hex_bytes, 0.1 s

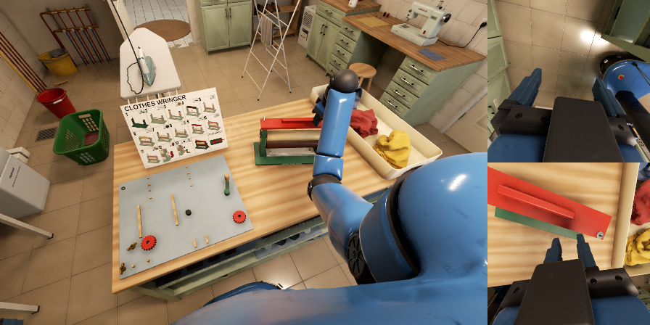R 302 536 624, 4 93 36, 84 -23 49, 30. L -729 782 -36, 0 100 0, 94 0 35, 94. Base. Head -21 52. Camera 1624, 0 79 61, 100 0 0

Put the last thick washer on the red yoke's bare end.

7DB6F887F7EE8097FEAE9800800800800800800000800800800800800
